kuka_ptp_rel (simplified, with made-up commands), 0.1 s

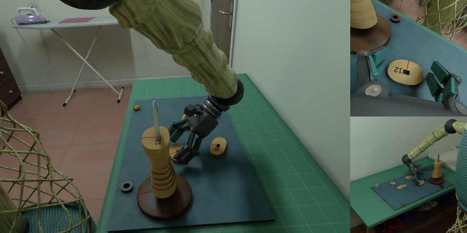R joints 85 13 46 67 132 87 26, 679 -98 40, -70 -16 -70, -22 98 0, 96. Torso joints 818. Camera 653 -638 498, 5 84 -54, 99 -9 -5

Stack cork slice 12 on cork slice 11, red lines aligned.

PTP_REL {A1 -0.07, A2 0.00, A3 -0.03, A4 0.00, A5 -0.03, A6 -0.07, A7 -0.01}
